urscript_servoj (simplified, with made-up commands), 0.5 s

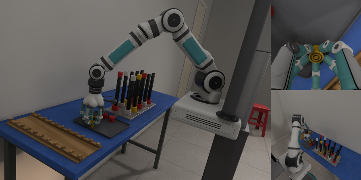R joints -34 41 98 0 42 -28, 520 315 34, -1 0 -100, 46 89 -1, 29, tips 0 -22 147, 23 -7 147, 14 19 147, -13 18 147, -21 -7 147. Torso joints 606. Base. Camera -24 1056 475, 40 -88 -26, -88 -45 17
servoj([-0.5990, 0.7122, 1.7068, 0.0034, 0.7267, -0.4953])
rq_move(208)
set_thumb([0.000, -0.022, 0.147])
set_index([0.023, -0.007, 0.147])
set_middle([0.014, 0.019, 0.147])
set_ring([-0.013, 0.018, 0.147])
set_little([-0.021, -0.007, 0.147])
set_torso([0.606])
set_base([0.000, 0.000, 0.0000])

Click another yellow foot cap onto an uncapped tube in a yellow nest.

servoj([-0.5982, 0.7048, 1.7092, 0.0034, 0.7321, -0.4961])
rq_move(239)
set_thumb([0.000, 0.005, 0.128])
set_index([-0.016, 0.005, 0.118])
set_middle([-0.009, -0.012, 0.119])
set_ring([0.010, -0.013, 0.118])
set_little([0.016, 0.005, 0.118])
set_base([0.000, 0.000, -0.0001])
